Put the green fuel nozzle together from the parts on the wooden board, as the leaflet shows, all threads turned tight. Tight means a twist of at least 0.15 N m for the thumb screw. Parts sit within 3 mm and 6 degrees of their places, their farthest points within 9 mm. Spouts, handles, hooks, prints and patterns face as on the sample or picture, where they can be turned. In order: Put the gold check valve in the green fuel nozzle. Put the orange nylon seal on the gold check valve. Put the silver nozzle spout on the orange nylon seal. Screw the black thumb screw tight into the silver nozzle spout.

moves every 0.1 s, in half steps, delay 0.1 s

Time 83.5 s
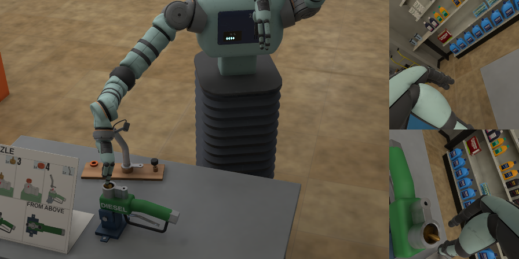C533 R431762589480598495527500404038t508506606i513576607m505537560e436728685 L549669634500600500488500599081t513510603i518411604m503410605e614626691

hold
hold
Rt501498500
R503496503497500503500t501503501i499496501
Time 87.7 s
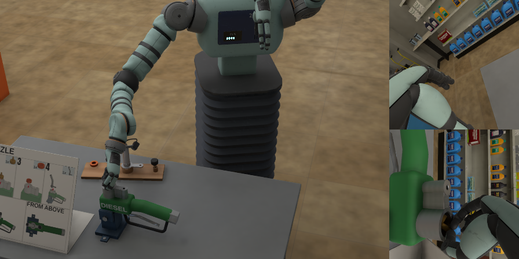C533 R428771588448584485525498403000t515532590i517547591m505537558e438733689 L549669634500600500488500599081t513510603i518411604m503410605e614626691

R496492501503500489500
R496492501503500489500
R496492501500500492500m500500498
R497494503
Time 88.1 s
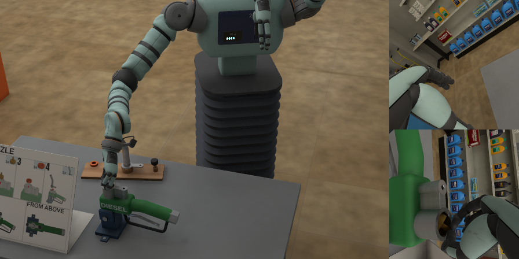C533 R428770588455588487525498403000t515532590i517547592m505537556e437732689 L549669634500600500488500599081t513510603i518411604m503410605e614626691

hold
Rm500501498
hold
R500494503
R500492503
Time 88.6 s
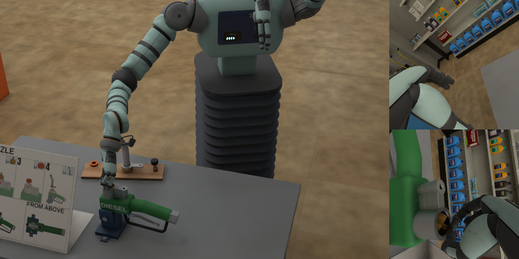C533 R428770588457589487525498403000t515532591i517547592m505538553e437732689 L549669634500600500488500599081t513510603i518411604m503410605e614626691

R501488504
R501486504
R503486503
R504484504
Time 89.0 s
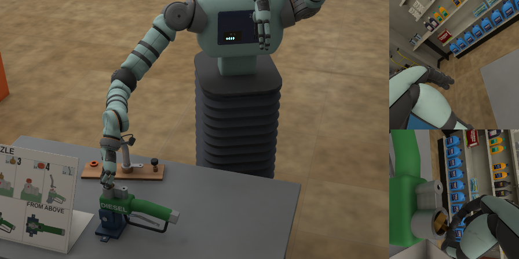C533 R428769588456589487525498403000t515532591i517547592m505538553e437732689 L549669634500600500488500599081t513510603i518411604m503410605e614626691

R504484504
R503488503
R501490501
hold
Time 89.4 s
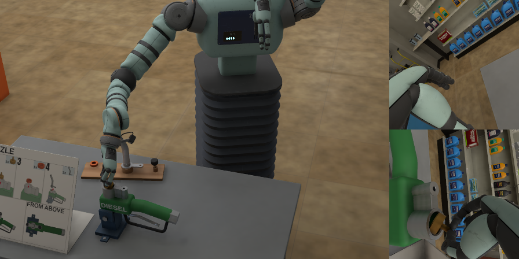C533 R428767588456589487525498403000t515532591i517547592m505538553e436731689 L549669634500600500488500599081t513510603i518411604m503410605e614626691

hold
hold
R504494504497500508500
R507492505495500518500
